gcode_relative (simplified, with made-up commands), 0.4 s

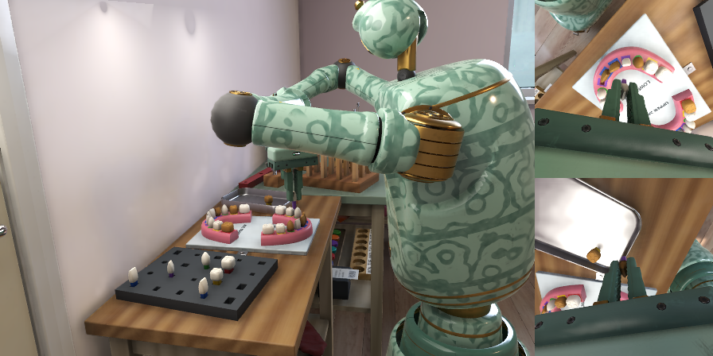R 453 -237 106, -1 0 -100, -92 -40 1, 10. L 388 -7 116, 0 1 -100, 83 56 1, 10. Base. Camera 191 986 432, 25 -93 -26, -97 -24 -5

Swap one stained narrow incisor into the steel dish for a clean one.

T1 G91 G1 X13.1 Y-32.1 Z-13.2 A0.0 B0.0 C-1.7 S0.0
T2 G91 G1 X-8.5 Y-43.0 Z-10.5 A0.0 B0.1 C-1.7 S0.0
